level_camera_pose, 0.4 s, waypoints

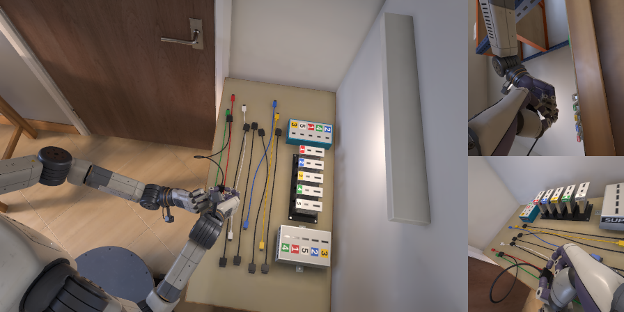R 0 1105 372, -32 55 78, 93 35 13, 9, tips 19 31 108, 18 65 107, 6 45 63, -10 44 55, -22 42 51. L -14 1119 352, 91 1 41, -33 60 73, 0, tips 16 -44 123, 17 -51 123, 6 -44 71, -10 -40 63, -21 -39 57. Base. Camera 2000, 4 91 40, 100 -4 0
R500776343468555578593535513009t500500500i500500500m500500500r500500500l500500500 L497780338591501541467560573000t500500500i500500500m500500500r500500500l500500500 B500500500

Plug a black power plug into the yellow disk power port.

R500777343469555578593535513000t500517491i503483490m500500501 L497779339591501541466560573000t500495499i500502499m500500502r499500502l500500503
